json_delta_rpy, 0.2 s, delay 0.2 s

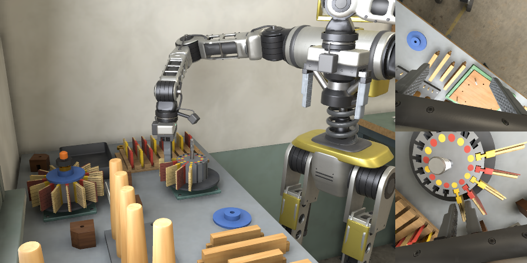R 404 -338 98, 0 0 -100, 72 69 0, 15. L 369 164 354, 0 0 -100, 0 100 0, 110. Base. Camera 1144 577 585, -65 -69 -32, -73 69 0

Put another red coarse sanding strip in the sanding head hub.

{"right": {"position": {"x": -9.6, "y": -27.9, "z": 7.9}, "rotation": {"roll": 0.0, "pitch": 0.0, "yaw": -10.6}}}
